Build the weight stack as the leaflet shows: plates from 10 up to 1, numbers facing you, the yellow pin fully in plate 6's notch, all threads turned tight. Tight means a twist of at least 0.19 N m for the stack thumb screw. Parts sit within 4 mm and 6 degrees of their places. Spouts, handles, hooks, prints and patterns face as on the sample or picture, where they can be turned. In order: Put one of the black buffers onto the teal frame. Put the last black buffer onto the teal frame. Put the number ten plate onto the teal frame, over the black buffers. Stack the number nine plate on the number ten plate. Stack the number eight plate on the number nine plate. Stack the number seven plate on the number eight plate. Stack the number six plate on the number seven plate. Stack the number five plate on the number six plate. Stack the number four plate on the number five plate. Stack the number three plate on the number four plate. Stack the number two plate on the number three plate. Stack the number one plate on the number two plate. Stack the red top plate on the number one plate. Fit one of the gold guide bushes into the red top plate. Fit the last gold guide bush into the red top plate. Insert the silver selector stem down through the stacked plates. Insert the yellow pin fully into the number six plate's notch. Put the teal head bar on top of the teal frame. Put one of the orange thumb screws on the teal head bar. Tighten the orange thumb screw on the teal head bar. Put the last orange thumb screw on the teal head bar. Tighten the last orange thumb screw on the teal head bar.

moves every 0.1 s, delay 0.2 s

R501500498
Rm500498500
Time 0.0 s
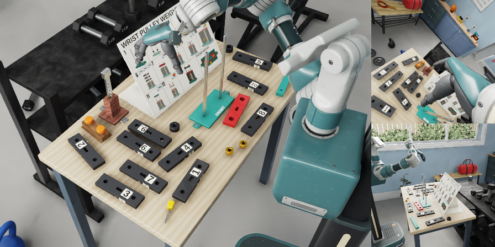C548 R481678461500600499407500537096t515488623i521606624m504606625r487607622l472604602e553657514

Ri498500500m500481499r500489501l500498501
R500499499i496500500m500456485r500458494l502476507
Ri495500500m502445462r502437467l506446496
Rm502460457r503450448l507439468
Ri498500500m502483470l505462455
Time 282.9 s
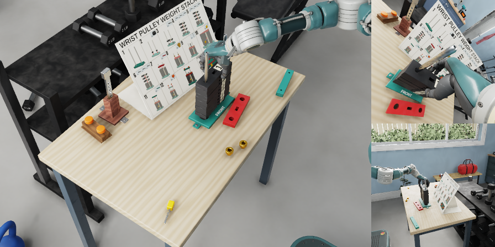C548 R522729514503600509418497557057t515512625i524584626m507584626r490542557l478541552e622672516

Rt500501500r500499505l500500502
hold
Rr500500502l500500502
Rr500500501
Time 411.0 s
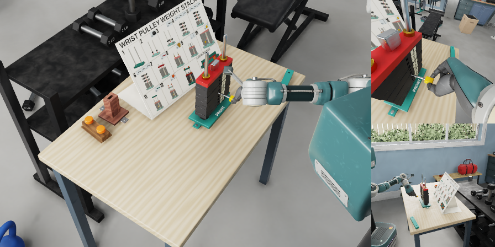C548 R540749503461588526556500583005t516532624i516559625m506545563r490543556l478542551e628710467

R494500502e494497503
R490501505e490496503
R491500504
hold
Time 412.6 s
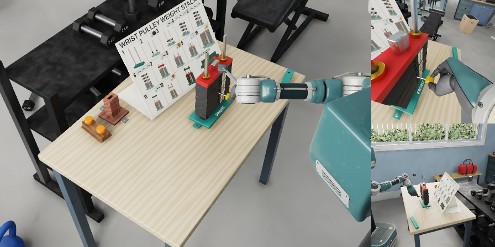C548 R537750505461588526557500582003t514536623i515561625m506545563r490543556l478542551e624709468

hold
R493499500t510536480i510457474
hold
hold
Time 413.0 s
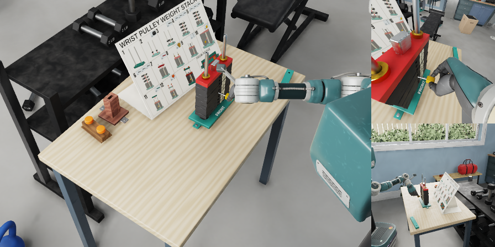C548 R536750506462588526557500582002t512537622i515562625m506545563r490543556l478542551e622709468

R491499501
R489499501
R489499501
hold
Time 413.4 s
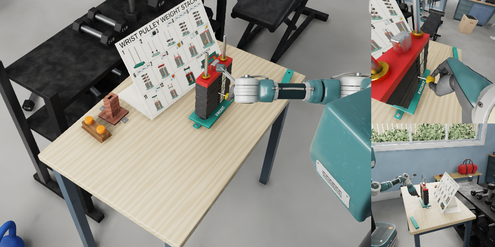C548 R535750506462588527557500582002t512537622i515562625m506545563r490543556l478542551e621709468

hold
hold
R491499501
R489499502t511536480
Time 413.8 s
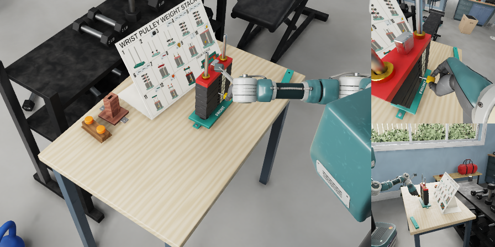C548 R535749506462588527557500582002t512537622i515562625m506545563r490543556l478542551e621709468

hold
Rt509537479
hold
hold
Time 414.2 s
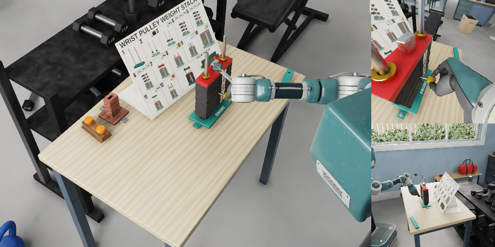C548 R534749506462589527557500582002t511537622i515563625m506545563r490543556l478542551e620709467

R490500502
R489500502t511535481
hold
R491500501
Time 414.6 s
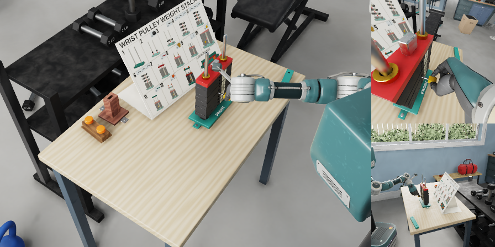C548 R533749507462589527557500582001t508539621i515564626m506545563r490543556l478542551e619709467

hold
hold
R489499501
R487499501
R487499501
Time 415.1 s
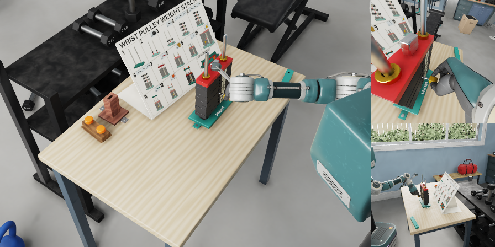C548 R532749507462589527558500582000t508539621i515565626m506545563r490543556l478542551e618709467

hold
R492499500
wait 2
R494499498
R496499497
R497499497
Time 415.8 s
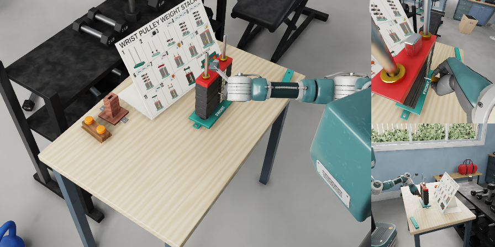C548 R531749507462589527558500582000t508540621i515566626m506545563r490543556l478542551e617709467

hold
Rt511533481
hold
Rt508526487i507463483
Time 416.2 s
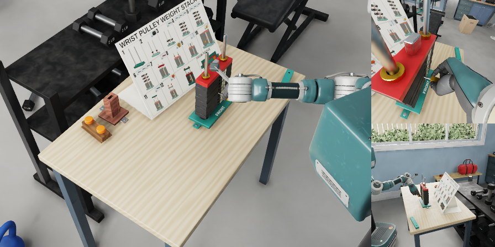C548 R531749507462588527557500582000t509540621i515565626m506545563r490543556l478542551e618709467

R497499499t503509497i502486497
R499499499t500499500i500501500
Ri500501500
Rt501499500i500502500
Rt500498500i500501500
R501500498t500496500i500503499
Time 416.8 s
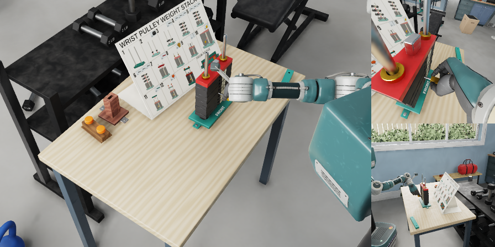C548 R531749507461588526556500583004t508538621i515568626m506545563r490543556l478542551e618709467

R506500496i500503499
R511500494t501496500i500502499m500500501r500500501l500500501e511500502
R514500492t503494502i500498500m500499505r500499502l500498503e514500502
R515500492t505494502i501496500m500498507r500498506l501497505
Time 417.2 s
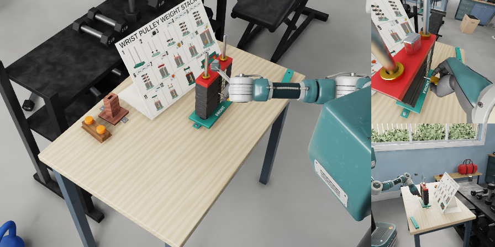C548 R533750505461588526556500583010t509534621i515571625m506545563r490543556l478542551e621709467

R514501492t504495502m500499507r500499504l500499504
R512501493t503497501i500498500m500499504l500500503
R507500495m500500502r500500502l500500503
Rm500500502l500500502
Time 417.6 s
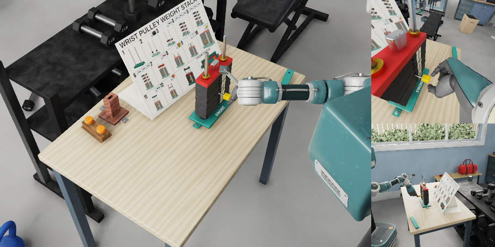C548 R539750503461588526556500583013t513528624i515568625m507543571r490541561l478540556e627710467

Rr500500502
Rm500500502r500500502l501500501
Rm500501502r500500502
hold
Rt501504500i500495500r500499502l500499501
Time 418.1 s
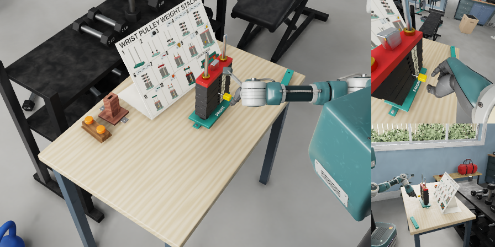C548 R540750502461588526556500583014t514527624i515568625m507543574r490541565l479540559e628710467

R500500499r500499501
Ri500495500
Rt500503500i501495500
Ri501495500
Rt500503500i501495500
